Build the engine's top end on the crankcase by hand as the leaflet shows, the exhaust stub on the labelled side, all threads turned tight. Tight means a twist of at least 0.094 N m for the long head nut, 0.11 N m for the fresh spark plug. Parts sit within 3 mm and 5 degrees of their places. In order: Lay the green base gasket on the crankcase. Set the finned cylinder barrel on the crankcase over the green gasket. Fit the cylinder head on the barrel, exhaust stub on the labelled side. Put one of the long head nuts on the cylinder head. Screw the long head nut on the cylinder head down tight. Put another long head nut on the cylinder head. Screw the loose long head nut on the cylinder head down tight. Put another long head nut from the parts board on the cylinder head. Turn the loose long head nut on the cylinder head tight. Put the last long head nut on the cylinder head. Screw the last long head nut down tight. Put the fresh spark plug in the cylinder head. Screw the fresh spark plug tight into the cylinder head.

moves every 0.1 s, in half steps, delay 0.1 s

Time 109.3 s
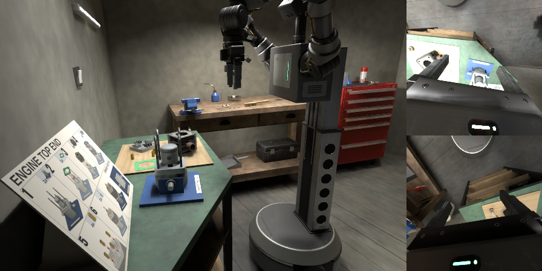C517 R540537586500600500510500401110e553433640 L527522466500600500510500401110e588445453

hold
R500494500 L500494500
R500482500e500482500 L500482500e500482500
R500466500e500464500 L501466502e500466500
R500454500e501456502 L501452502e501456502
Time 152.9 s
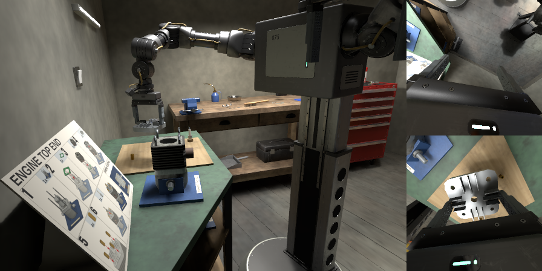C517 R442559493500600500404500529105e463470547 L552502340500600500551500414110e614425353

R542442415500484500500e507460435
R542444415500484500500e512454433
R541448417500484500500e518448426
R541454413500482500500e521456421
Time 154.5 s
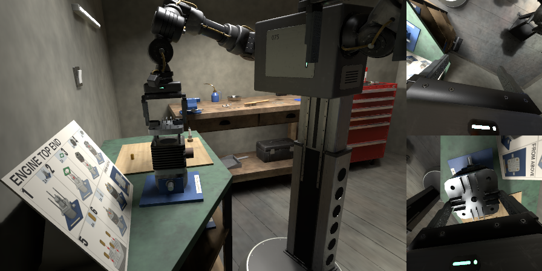C517 R469547438500600500400500490105e476457495 L552502340500600500551500414110e614425353

hold
hold
R501494502
hold
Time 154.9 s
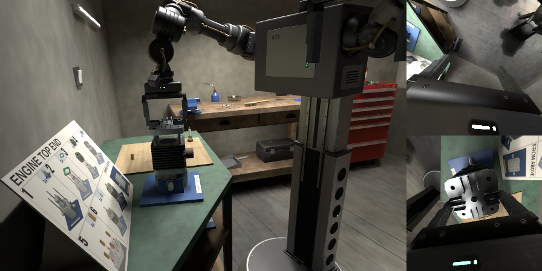C517 R469547437500600501400500490105e476457495 L553502340500600500551500414110e614425353

hold
R503496501
hold
R503498501
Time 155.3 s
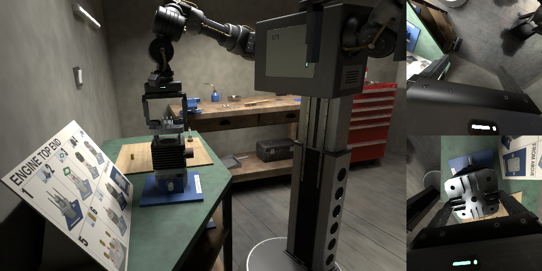C517 R469547438500600500400500490105e476457496 L553502340500600500551500414110e614425353

R501502502
R500506500
R500506500
R500506500
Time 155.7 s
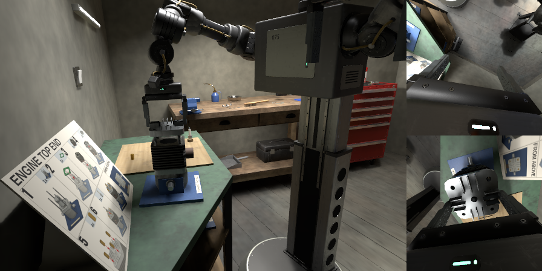C517 R469548438500600500400500490105e476458495 L553502340500600500551500414110e614425353

R501506502
R503506501
R503506501
R501506502
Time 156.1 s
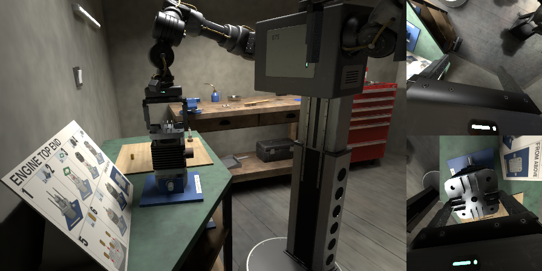C517 R469550438500600500400500490105e475459495 L553502340500600500551500414110e614425353

R501506502
R500506500
R500506500
R503506501
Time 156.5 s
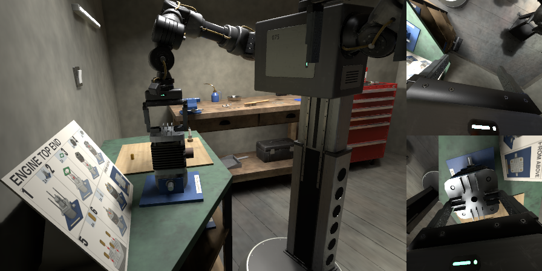C517 R469553438500600500400500490105e475461495 L553502340500600500551500414110e614425353

R503506501
R501506502
R500506500
R500506500
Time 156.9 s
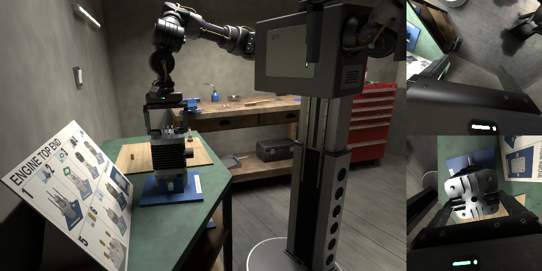C517 R469555438500600501400500490105e475462495 L553502340500600500551500414110e614425353

R503506501
R503504501
hold
R500500500498500501500
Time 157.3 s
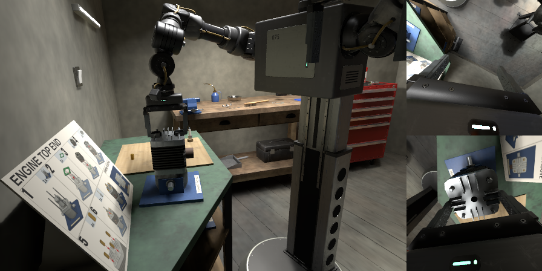C517 R469556438500600500400500490106e474463494 L553502340500600500551500414110e614425353

hold
hold
R500496500500500500500
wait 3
R501500502500500500510
hold
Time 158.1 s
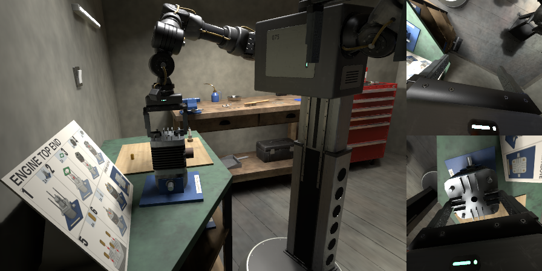C517 R469556438500600500400500490105e474464495 L553502340500600500551500414110e614425353

hold
hold
R500500500
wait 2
R500478500
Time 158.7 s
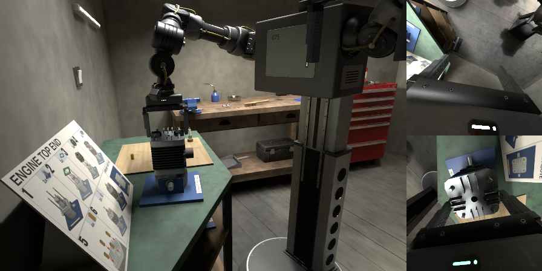C517 R469556438500600500400500490110e474464495 L553502340500600500551500414110e614425353

R500456506498500501460
R489446532498500501460
R477452561500500500460
R466478582500500500460
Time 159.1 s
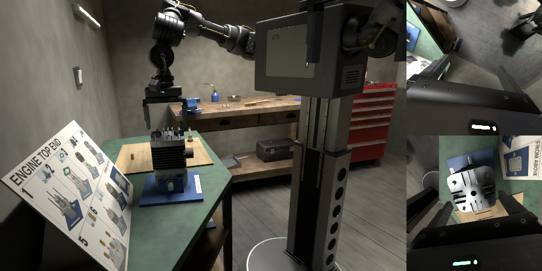C517 R468549440500600500400500490097e474458499 L553503340500600500551500414110e614425353

R460508595500500500460
R459534593501498497466
R462550588
R468560582
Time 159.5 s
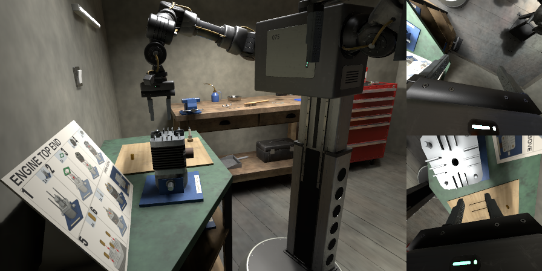C517 R460549459500600500401500490040e468458516 L553502340500600500551500414110e614425353

R471564578
R470568576e486536557
R469568579
R468566577
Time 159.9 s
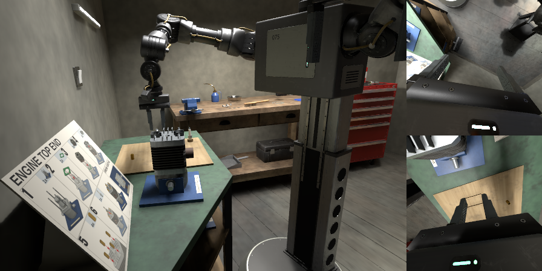C517 R453563476501600500401501489034e464466530 L553502340500600500551500414110e614425353

R468568577501498502500e493550563
R468568577e495556564
R468568577
R468568577
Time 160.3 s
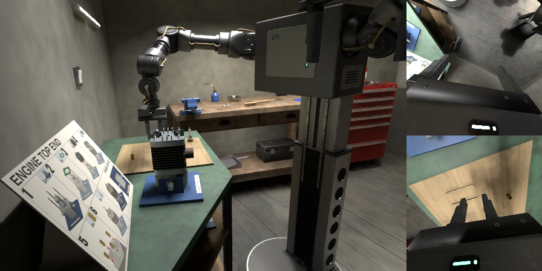C517 R446578493500600500401500488034e462477543 L553502340500600500551500414110e614425353

R471564574e503550551
R477552561e503546542
R483536543
R491518521
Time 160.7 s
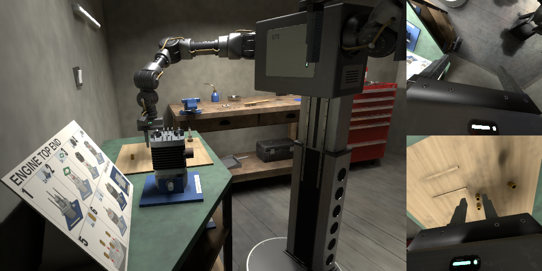C517 R439591508500600500401500488034e463487553 L553502340500600500551500414110e614425353

R498504505
hold
hold
R500510500
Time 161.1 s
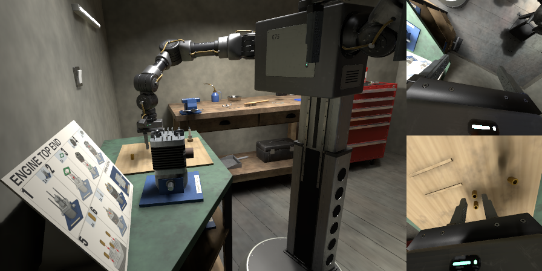C517 R438594511500600500401500488034e463488554 L553502340500600500551500414110e614425353

R500522500
R501524502
R500520500
R500520500
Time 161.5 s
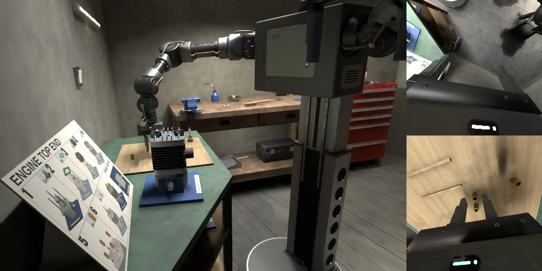C517 R438597511500600500401500489034e463491553 L553502340500600500551500414110e614425353

R500518500
hold
R500502500
hold
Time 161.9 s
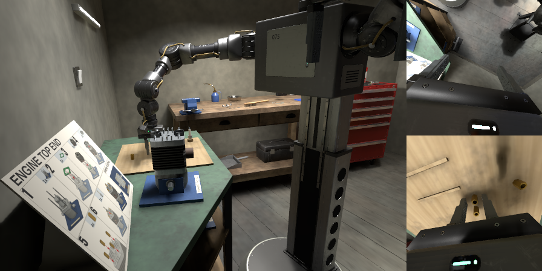C517 R438601511500600500401500488034e463493552 L553502340500600500551500414110e614425353

hold
R500500500500500500465
hold
hold
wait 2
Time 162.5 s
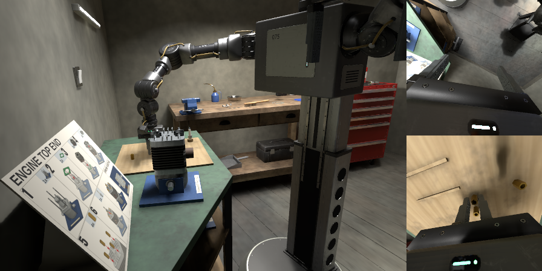C517 R438601511500600500401500489013e463493552 L553502340500600500551500414110e614425353

hold
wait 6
R500478500
R500454500
R505428490500496500500
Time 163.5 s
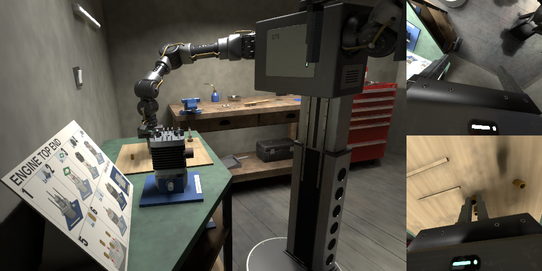C517 R438599511500600500401500489012e463492553 L553502340500600500551500414110e614425353

R512414476499490498500
R523416454499482498500
R533428436500474500500
R537436425502468499500
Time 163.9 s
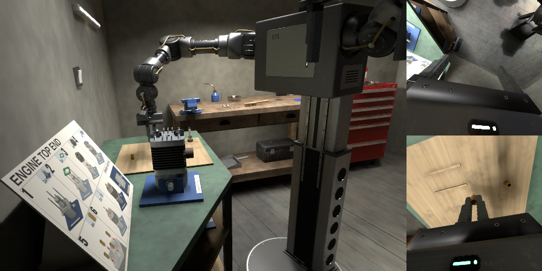C517 R440583506500600499402500481012e463482554 L553502340500600500551500414110e614425353

R538438421502466499500
R538440423500468500500e500454440
R538440423499468498500
R538438423499468498500
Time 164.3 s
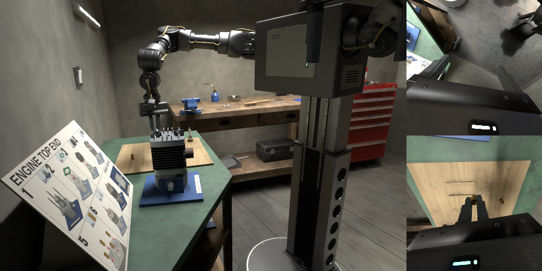C517 R448569490499600500409500458012e462473543 L553502340500600500551500414110e614425353

R539440424500468500500
R539440424500468500500
R538440423500468500500
R538440421500466500500
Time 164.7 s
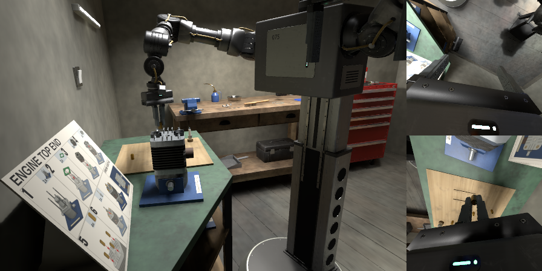C517 R457556473500600500422500437012e464464530 L553502340500600500551500414110e614425353

R538446423500466500500
R540458422500466500500
R541474417500466500500
R540490416499466498500e531486419
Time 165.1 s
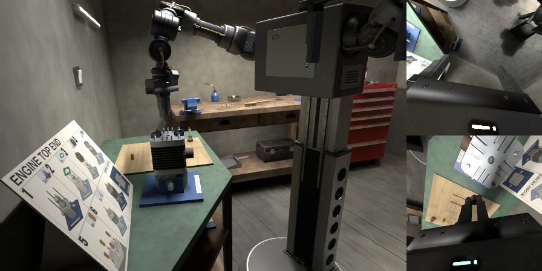C517 R466544456500600500441500420012e469456514 L553502340500600500551500414110e614425353

R542500415499464498500
R541504417500464500500
R538510423498466501500
R528522446498478501500
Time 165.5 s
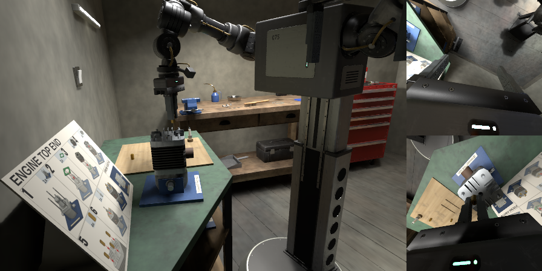C517 R475544438500600501464501407012e477454496 L553502340500600500551500414110e614425353

R516530470500488500500
R505520490
hold
R499500503498500501500
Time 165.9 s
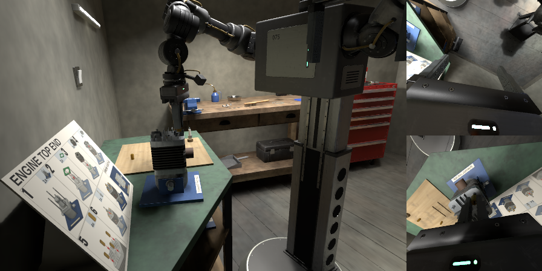C517 R479548429500600501475501403012e480457487 L553502340500600500551500414110e614425353

hold
hold
hold
R500504500
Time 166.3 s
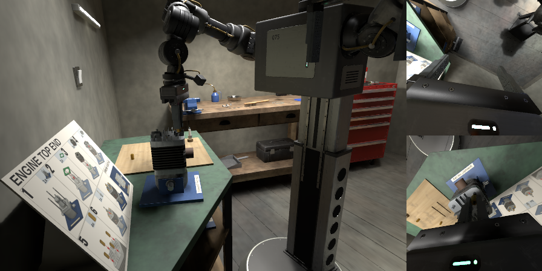C517 R479548430500600500476500403012e480457488 L553502340500600500551500414110e614425353

R498508501
R498510501
R500510500
R502510499
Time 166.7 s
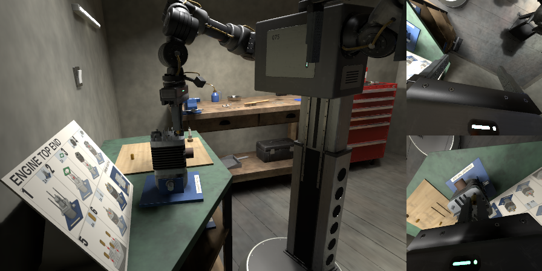C517 R479550430500600500475500403012e480458488 L553502340500600500551500414110e614425353

R500510500
R500510500
R500510500
hold
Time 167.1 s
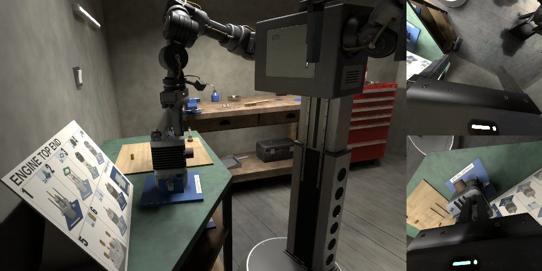C517 R479552429500600500475500403012e479460487 L553502340500600500551500414110e614425353

hold
R501502502500546500500
R501502502500592500500
R501502502500610500500e494518500
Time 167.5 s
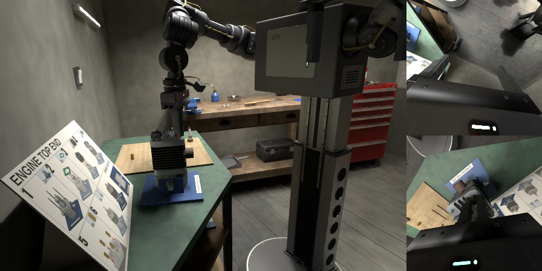C517 R479552429500600500463500407012e479461487 L553502340500600500551500414110e614425353

R501502502500612500500e497510499
R501502502500612500500e501500497
R501502502500612500500e500500500
R500502500500612500500e500500500
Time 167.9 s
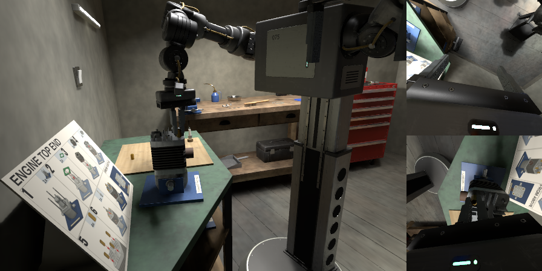C517 R479553429500600500406500465012e478463488 L553502340500600500551500414110e614425353

R500502500500612500500e500500500
R500502500500610500500e502496499
R500502500500610500500
R500502500500612500500e498504501
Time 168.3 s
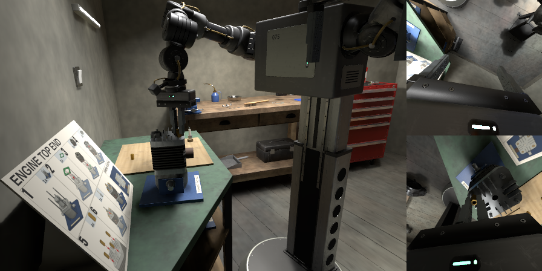C517 R479553429500600500411500546012e478463487 L553502340500600500551500414110e614425353

R500502500500610500500e502494499
R501502502500610500500e500500500
R501502502500612500500e500502500
R501502502500612500500e500502500
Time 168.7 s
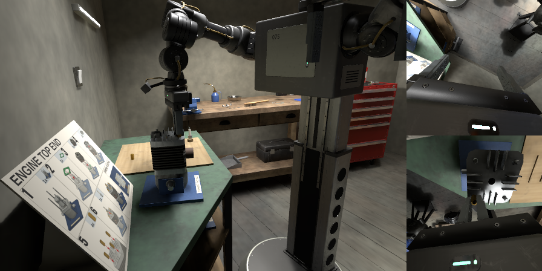C517 R479553429500600500475500597012e478463488 L553502340500600500551500414110e614425353

R501502502500610500500e501500497
R501502502500610500500e499504498
R501502502500612500500e500500500
R501502502500612500500e500500500
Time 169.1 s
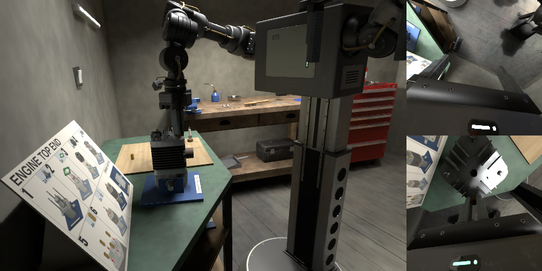C517 R479553429500600500554500584012e478463488 L553502340500600500551500414110e614425353

R501502502500610500500e501500497
R501502502500612500500e498504501
R501502502500612500500e500502500
R501502502500612500500e500500500
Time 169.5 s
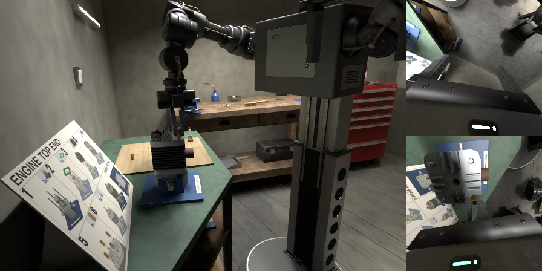C517 R479553429500600500599500515012e478463488 L553502340500600500551500414110e614425353

R501500502500608500500e500500500
R501500502500588500500
R501500502500566500510
R501500502500536500509
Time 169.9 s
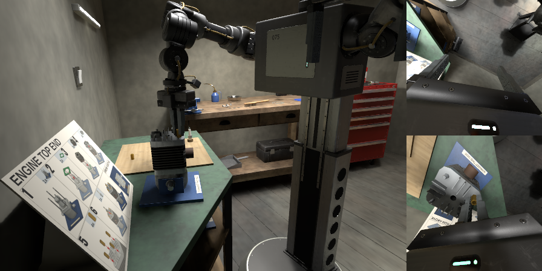C517 R479553429500600500582500442012e478464488 L553502340500600500551500414110e614425353

hold
hold
R500500500500492500500
R500500500500454500500
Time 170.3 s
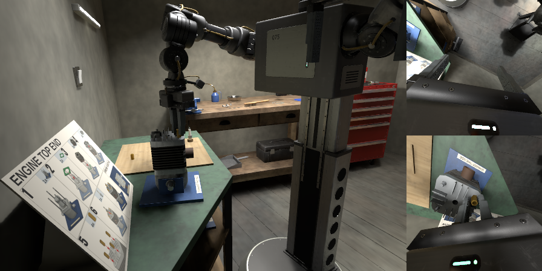C517 R479553430500600500571500430021e478465488 L553502340500600500551500414110e614425353

R500500500500412500500e509476496
R500500500500392500500
R500498500500386500500
R500498500500388500500e513472495
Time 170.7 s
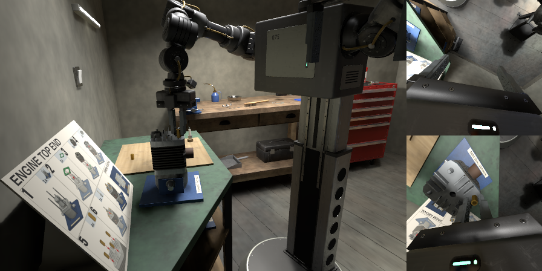C517 R479553429500600500597500477021e479461487 L553502340500600500551500414110e614425353

R500500500500390500500
R501500502500390500500
R501500502500388500500e515474494
R498498501500390500500
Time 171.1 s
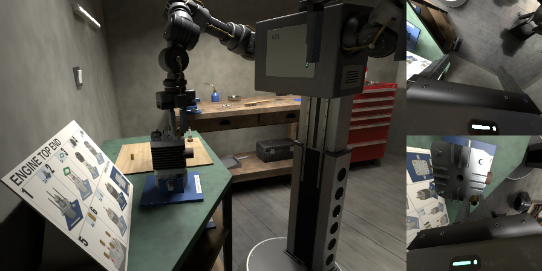C517 R479553430500600500582500557021e482456486 L553502340500600500551500414110e614425353

R500498500500388500500e510486494
R500500500500390500500e502498499
R500500500500390500500e500500500
R498500501500390500500e498502501
